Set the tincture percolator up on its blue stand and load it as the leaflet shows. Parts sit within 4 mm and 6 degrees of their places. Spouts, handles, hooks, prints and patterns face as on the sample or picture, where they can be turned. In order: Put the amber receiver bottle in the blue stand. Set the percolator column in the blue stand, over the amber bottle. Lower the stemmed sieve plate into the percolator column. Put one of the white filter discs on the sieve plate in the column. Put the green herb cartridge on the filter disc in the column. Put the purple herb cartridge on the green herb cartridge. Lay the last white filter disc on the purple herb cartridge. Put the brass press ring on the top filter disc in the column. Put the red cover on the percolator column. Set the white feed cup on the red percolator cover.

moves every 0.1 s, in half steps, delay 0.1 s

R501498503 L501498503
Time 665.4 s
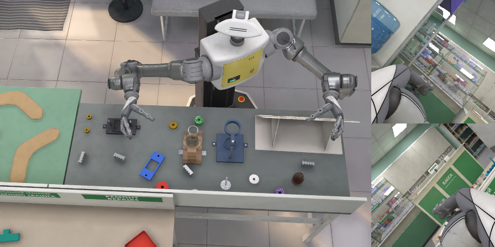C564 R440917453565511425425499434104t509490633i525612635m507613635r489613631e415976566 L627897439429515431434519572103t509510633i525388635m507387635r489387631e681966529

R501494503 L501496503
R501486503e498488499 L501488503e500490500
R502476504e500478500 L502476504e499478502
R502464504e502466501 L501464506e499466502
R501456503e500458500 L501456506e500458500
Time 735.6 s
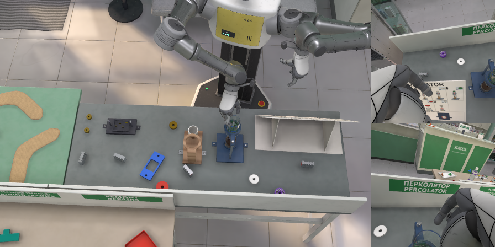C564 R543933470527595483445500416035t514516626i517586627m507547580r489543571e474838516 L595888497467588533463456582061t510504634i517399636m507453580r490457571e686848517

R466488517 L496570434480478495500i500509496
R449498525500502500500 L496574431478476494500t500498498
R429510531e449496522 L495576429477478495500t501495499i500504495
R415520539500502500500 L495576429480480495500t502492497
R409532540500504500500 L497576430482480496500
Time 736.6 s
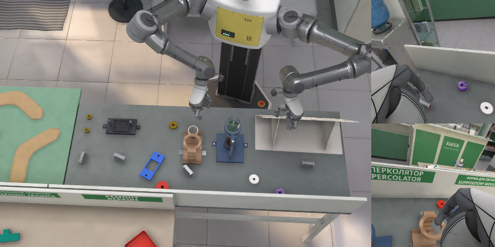C564 R508944483527595482443501418034t514516625i516585626m507547580r489543571e446841528 L595928459470595494433484573034t513485630i517416628m507453579r490456570e676858498

R420554530501504503500 L503580431486486496500
R425552529 L504582432486488496500
R440540524 L506582433488488497500
R458528519 L506582433489488498500
R477514511 L509584433489490498500
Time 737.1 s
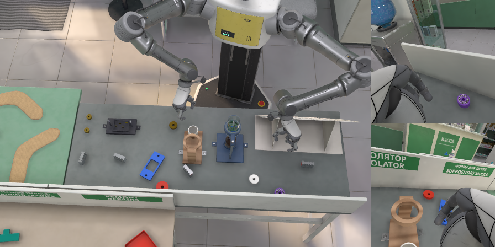C564 R489957489526595482441500419034t514516625i516585626m507547580r489543571e432850536 L597949440474595481425493566038t513487628i516412629m507452580r490456571e669870489

L509584433489492498500
L509584433490492496500
L508584434492492497500
L508584434494494499500
L507584436496496500500e455556477
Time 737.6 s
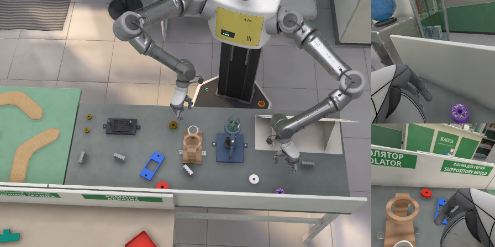C564 R488958490525595481441500419034t514516625i516585626m507547580r489543571e430851538 L599972422478594474421498561038t513486628i516412629m507452580r490456571e662884482

L507584439496496500500e456556480
L507580443e457554483
L503564457496498500500
L502546471
L501524487
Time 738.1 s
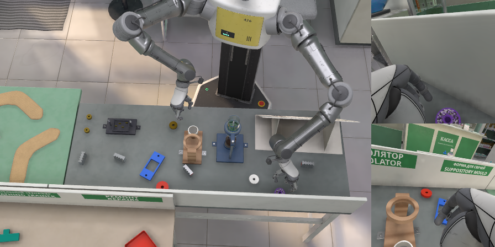C564 R488958490525595482441500419034t514516625i516585626m507547580r489543571e430851538 L601992407479593471419500559038t513486628i516412629m507452580r490456571e652897478

hold
hold
hold
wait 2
L496496502
L494496501
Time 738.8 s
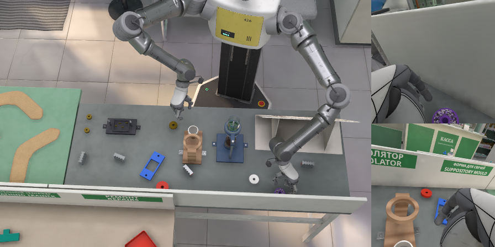C564 R488958490525595482441500419034t514516625i516585626m507547580r489543571e430851538 L601994406479593470419500559038t513486628i516412629m507452580r490456571e651899477

hold
hold
hold
L499510497
L499524494
L496534491
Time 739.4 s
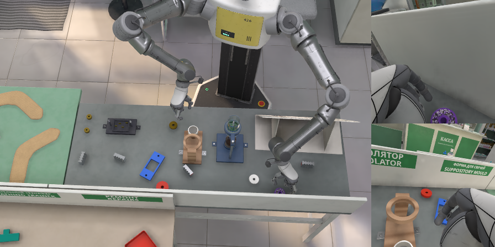C564 R488958490525595481441500419034t514516625i516585626m507547580r489543571e430851538 L600994405479593470419500559038t513486628i516412629m507452580r490456571e650900477

L492532490
L491528492
L495522497t500498498i500501498
L498512499t501495495i500505495
hold
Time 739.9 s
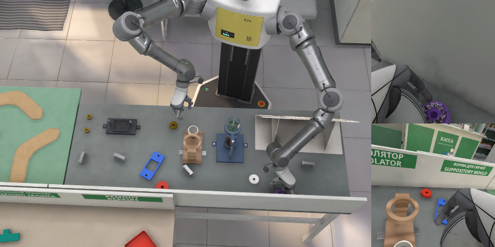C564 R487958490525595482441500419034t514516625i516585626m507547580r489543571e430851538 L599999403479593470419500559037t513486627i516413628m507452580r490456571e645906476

L499496502t501497497i501505497
L499496502500498500500i501504499
Li500504500
Lt499500504i500501500
Lt499496503i500503499m500501497r500500498
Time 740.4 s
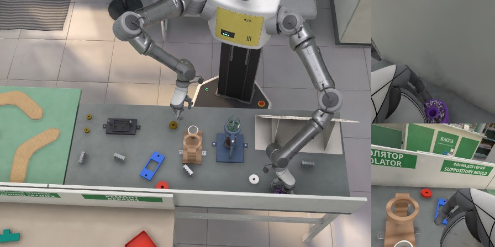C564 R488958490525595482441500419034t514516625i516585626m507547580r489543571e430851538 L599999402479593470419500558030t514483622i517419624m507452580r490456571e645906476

Lt500492501i501506498r500500497
Lt500492499m500500496
Lt501491496i501507498m500500497r499500497
Lt501492497m500500497r499500497
Lt500492497m500500497r500500497
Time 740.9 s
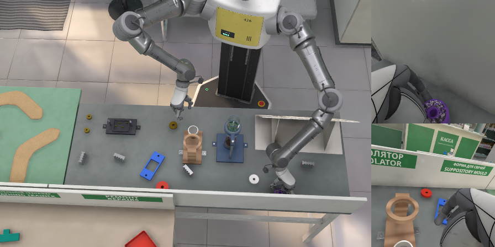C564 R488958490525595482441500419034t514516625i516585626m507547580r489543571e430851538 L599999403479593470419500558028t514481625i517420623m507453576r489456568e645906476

L500496504t500493498m500500497r500499497
L498486503
L496472507t500493499m500500497r500499497
L488456516500504500500
L480442528500508500500t500493499m500500497r500499497
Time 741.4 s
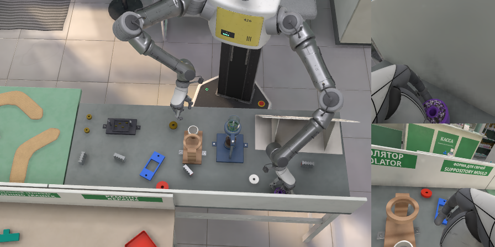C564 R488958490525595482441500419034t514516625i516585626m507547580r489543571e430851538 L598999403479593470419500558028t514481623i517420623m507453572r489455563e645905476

L470428538500512500500
L462418547500514500500t500493499m500499498r500499499
L456416553500516500500
L453416553500516500500
L454416551502516501500
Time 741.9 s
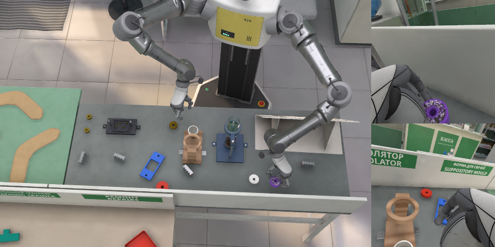C564 R488958490526595482441500419034t514516625i516585626m507547580r489543571e430851538 L590983412476593472425501566028t514481623i517420623m507452568r489454560e651893476

L453418553502516501500
L453416553500518500500
L455416554500518500500
L455416554500518500500
L452418555503518499500
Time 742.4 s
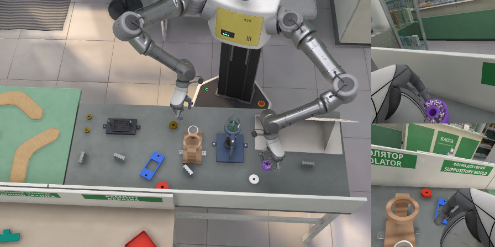C564 R488958490526595482441500419034t514516625i516585626m507547580r489543571e430851538 L578962426472593476436501577028t514481623i517420623m507452568r489454560e653882477

L452418555503518499500
L452418555500518500500
L451420557500520500500e483458497
L450424561502520501500e479456496
L447434566502520501500
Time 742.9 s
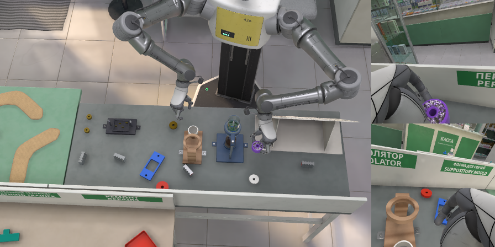C564 R487958490526595482441500419034t514516625i516585626m507547580r489543571e430851538 L566941439469593480449501586028t514481623i517420623m507452568r489454560e651871477

L443446573500520500500
L440460578500520500500
L438476581501520498500
L442492579500520500500
L449502572502518501500
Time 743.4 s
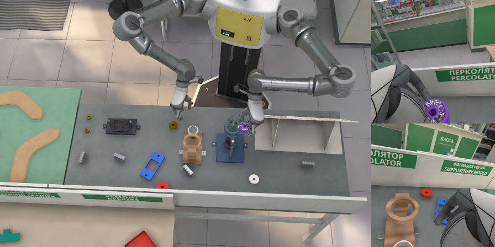C564 R487958490525595482441500419034t514516625i516585626m507547580r489543571e430851538 L551929458466593486465501594028t514481623i517420623m507452568r489454560e641864474

L463512552502514501500
L477516533502510501500
L492514516
hold
hold
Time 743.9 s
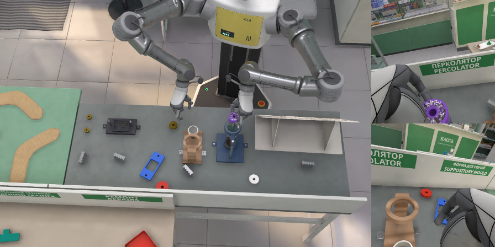C564 R487958490526595482441500419034t514516625i516585626m507547580r489543571e430851538 L542932470464593491475500597028t514481623i517420623m507452568r489454560e632867470

hold
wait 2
L501498503
L502498504
hold
hold
